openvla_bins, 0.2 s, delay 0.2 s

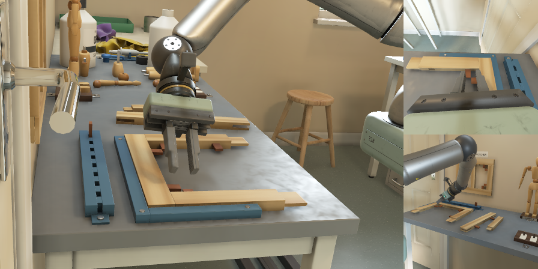R -29 48 770, 11 85 -52, -93 -9 -35, 24. Camera 1121, 9 -94 -32

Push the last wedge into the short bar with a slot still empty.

108 115 150 155 83 175 64
